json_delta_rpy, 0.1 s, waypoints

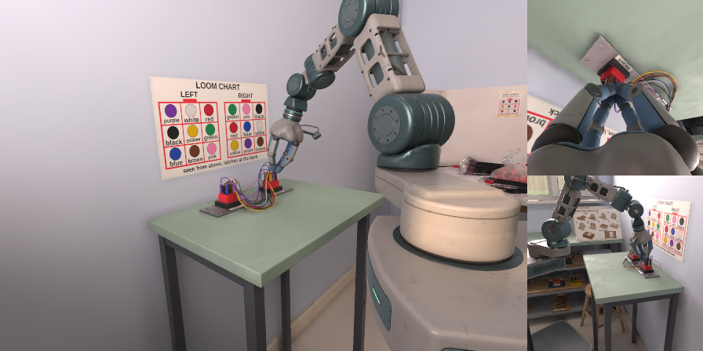R 406 -475 946, 33 -2 -94, 46 88 15, 0, tips 0 -9 160, 10 0 161, 0 11 160, -11 0 160. Base. Camera 239 434 1120, 22 -95 -22, -98 -22 -4

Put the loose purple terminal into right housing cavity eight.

{"arm": {"position": {"x": 2.8, "y": -1.5, "z": -4.1}, "rotation": {"roll": 0.3, "pitch": 0.0, "yaw": -0.3}, "thumb": {"thumb_x": 0.0, "thumb_y": 12.0, "thumb_z": -6.0}, "index": {"index_x": -16.9, "index_y": 0.0, "index_z": -9.0}, "middle": {"middle_x": 0.0, "middle_y": -13.0, "middle_z": -7.0}, "ring": {"ring_x": 15.0, "ring_y": 0.0, "ring_z": -8.0}}, "base": {"forward": -0.1, "left": 0.0, "turn_left": -0.1}}
